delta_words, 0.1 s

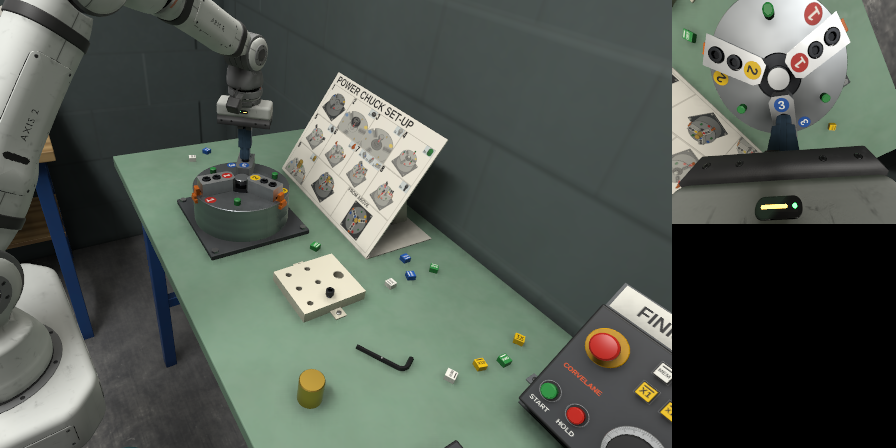R -148 473 910, 0 100 0, -100 0 0, 0. Base. Camera 1474, 7 58 81, 99 -12 0

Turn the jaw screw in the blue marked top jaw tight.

R right 0 ccw 27 open 1 B500500500
